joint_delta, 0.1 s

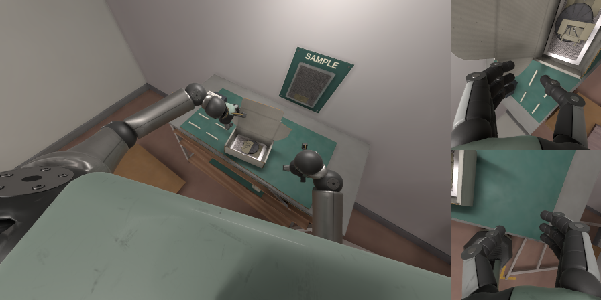R joints -3 7 -6 122 -47 -104 135, 462 -228 195, 34 -25 -90, 7 -95 29, 60, tips 0 -46 145, 23 33 147, 0 32 147, -23 33 147. L joints 44 37 -51 101 -59 -50 112, 639 133 244, 58 -17 -80, -81 0 -59, 44, tips 0 35 145, 23 -27 147, 0 -27 147, -23 -27 147. Torso joints 916. Base. Head 16 60. Camera 118 19 826, 48 14 -86, 28 -96 0

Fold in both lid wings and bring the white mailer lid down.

R534498493481460507452487t500510500i500495500m500495500r500495500 L553479490426500515428493t500497499i500502500m500502500r500502500 B500500500
